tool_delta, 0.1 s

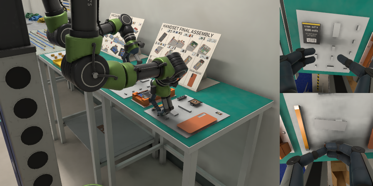R 75 517 895, 0 100 0, 62 0 -79, 0, tips 0 -7 129, 12 7 130, -12 7 130. L -46 449 1250, 0 100 0, 60 0 -80, 51, tips 0 35 132, 12 -34 133, -12 -34 133. Base. Camera 527, -1 43 90, 100 2 0

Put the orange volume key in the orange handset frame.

R505490495t500501499i500499500m500499499 L500500500t500500499i500500500m500500500 B500500500
